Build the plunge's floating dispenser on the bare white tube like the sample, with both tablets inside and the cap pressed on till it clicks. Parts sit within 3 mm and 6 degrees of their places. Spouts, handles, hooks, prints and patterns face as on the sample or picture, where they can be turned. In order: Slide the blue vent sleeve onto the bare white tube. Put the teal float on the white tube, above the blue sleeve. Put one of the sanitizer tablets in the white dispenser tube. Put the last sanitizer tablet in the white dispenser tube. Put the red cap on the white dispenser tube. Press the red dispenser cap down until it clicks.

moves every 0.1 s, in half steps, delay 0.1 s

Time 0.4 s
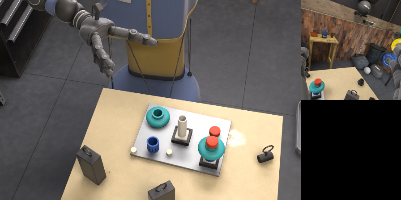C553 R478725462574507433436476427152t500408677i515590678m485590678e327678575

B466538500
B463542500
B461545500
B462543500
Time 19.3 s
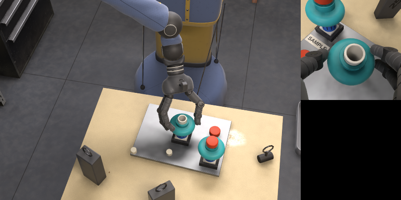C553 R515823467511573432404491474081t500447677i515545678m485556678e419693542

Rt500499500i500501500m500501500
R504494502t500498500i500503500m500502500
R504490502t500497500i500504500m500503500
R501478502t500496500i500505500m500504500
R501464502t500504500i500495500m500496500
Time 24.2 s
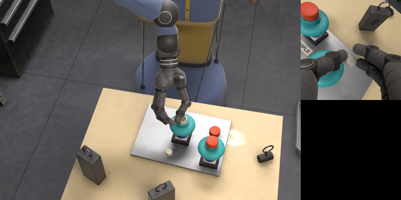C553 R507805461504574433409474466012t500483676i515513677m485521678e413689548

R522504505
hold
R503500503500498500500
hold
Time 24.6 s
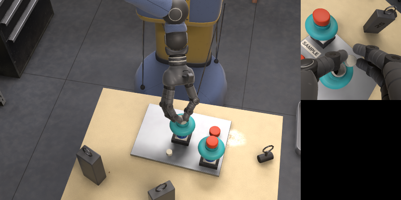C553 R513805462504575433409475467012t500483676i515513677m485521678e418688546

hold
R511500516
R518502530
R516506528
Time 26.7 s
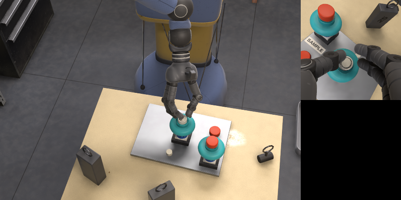C553 R514805466501577436407477471020t500478676i515517677m485525678e422687546

R487504479516534494500
R487508479516534494500i500502500
R486514478516534494500
R484520475515534495500
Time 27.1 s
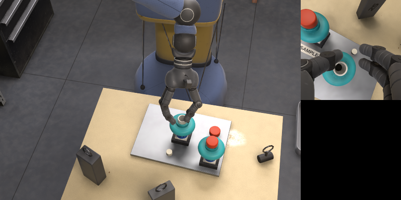C553 R511806461491584446402484492030t500473676i515525678m485526678e427688543

R484524472515534495500
R485526473516534494500e529530472
R485528476516534494500e538516480
R487526479515534495500e546508487
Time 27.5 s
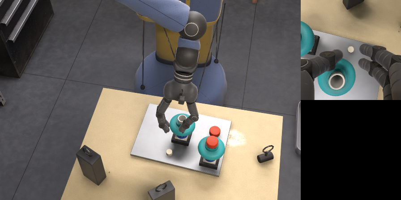C553 R507812455482590460402488516030t500473676i515525678m485526678e433694537

R489530481515534495500e538522480
R487540479513530494500
R486552480512526495500
R488558486510520497500
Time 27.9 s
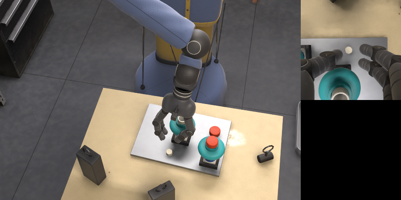C553 R504819451479595475408489539030t500473676i515525678m485526678e440698533

R495554491506514498500
R500538497504510499500
R503522500503506500500
R501510502
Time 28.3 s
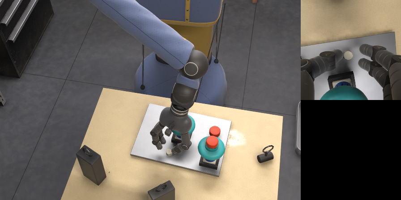C553 R501831448478596484414489549030t500473676i515525678m485526678e442708528

R501502502
hold
hold
R503508503
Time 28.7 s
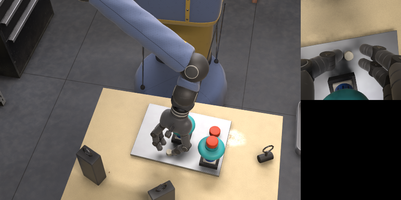C553 R501833448478596485414488550030t500473676i515525678m485526678e443709527

R504520502
R503530500
R501532502499500498500t500504500i500496500m500495500
R501524502t500505500i500490500
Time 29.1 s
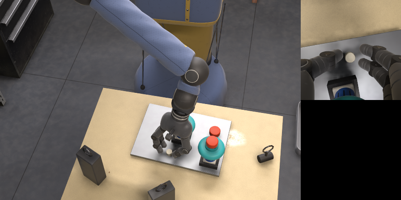C553 R502838448478596485414488550030t500473676i515525678m485526678e443712526

R501514502i500495500m500494500
R501504502t500505500i500495500m500494500
Rt500504500i500497500m500494500
Rt500505500
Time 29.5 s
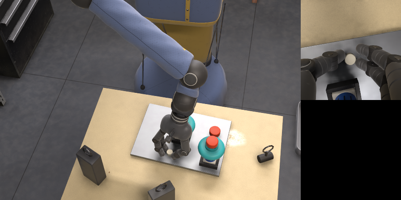C553 R502841448479596484414489550018t500478677i515518678m485519678e442714525

Rt500503499m500498499
R500500503t500507497i500496498m500495497
R500488503t500511495i500494497m500492496
R501466502501498502500i500494497m500491496
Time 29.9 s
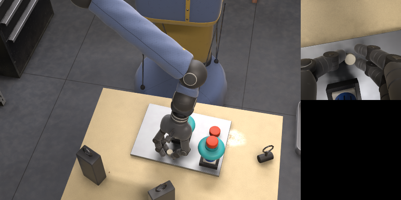C553 R502841448479596484414490550014t500480676i515514677m485518678e441714525

R504434505501494502500t500506498i500498499m500492497e507462515
R508408506500492500500t500502500i500502501m500493498e505446525
R515398511500486500500
R520398517500480500500
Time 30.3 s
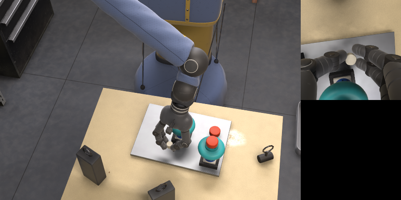C553 R502825449480596483412489545012t500481676i515512676m485519678e442706529

R528406523500472500500m500494499
R532414528501466502500
R536428530501464502500t500504498m500494498
R535448528500464500500t500506498i500499500m500493497
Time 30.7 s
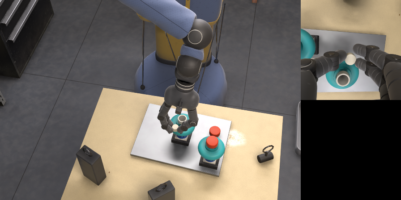C553 R509806454483596479404489524013t500480676i515513676m485519679e441693537

R529476525500468500500t500507498i500498500m500492497
R523502520500474500500t500508497i500497499m500491497
R515516511500484500500t500506498i500499500m500492497
R507516505500492500500t500502499i500502501m500494498
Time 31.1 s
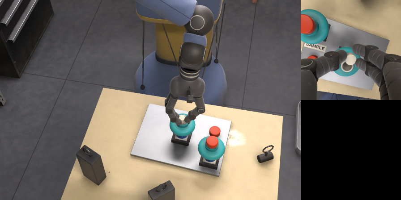C553 R514802459488596476401489502011t500482676i515511676m485519678e439687541

R503510503
hold
Rt500504499m500493498
hold
R503498503
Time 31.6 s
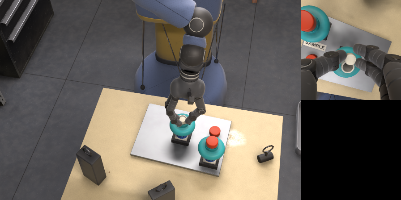C553 R514804459489596476401489500013t500480676i515513677m485518678e438689540

R503500519
R503502534e490494506
R503504534
R502510524
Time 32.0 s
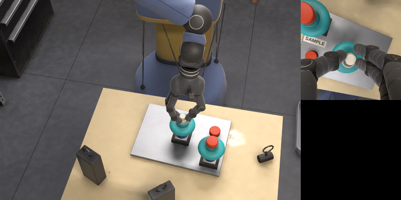C553 R515805463489596475401489500013t500480676i515513677m485518678e437688541

R503514513
R501514504502500499500
R501512502
R501508502
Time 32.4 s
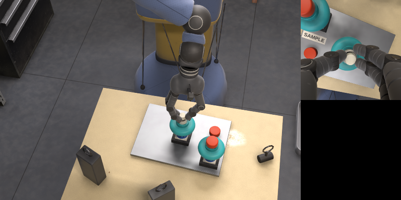C553 R515809466489596476401489500013t500481676i515513677m485518678e436688541

hold
hold
R503498503
hold
hold
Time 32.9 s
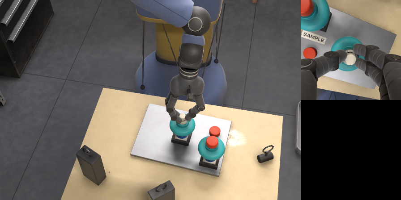C553 R515810466490597476401489500013t500481676i515513677m485518678e436689540

R503498500
Rt500502499m500497499
R501496502t500499500m500499500
R501494502t500498500i500502500m500502500
R501494502t500497500i500503500m500503500
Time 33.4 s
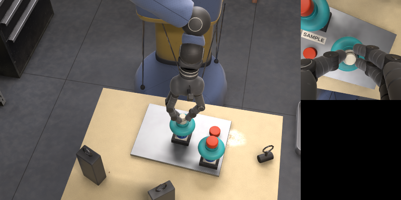C553 R515809466490597476401489500014t500479676i515513677m485519679e436689540

R507488502498500501500t500499500i500502500m500501500
R514480504498498501500t500499500i500503500m500502500
R528476508493494501500t500490500i500513501m500509500
R543482510484488500500t500486500i500519501m500515500
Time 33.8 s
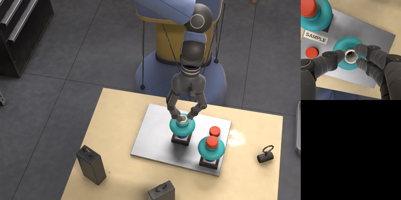C553 R516807466489596475401489499019t500477676i515516677m485521679e437688541

R554490514477484498500
R563496515473480499500i500510500
R568504515470478499500e528490502
R571512515470478499500t500499500
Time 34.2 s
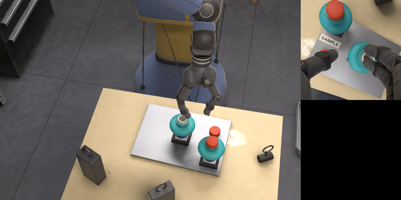C553 R529805468494590457401488488048t500464676i515534678m485535679e440685542

R564522516470478499500m500500499
R556534516472480498500
R544554512479484497500
R533578508486488499500
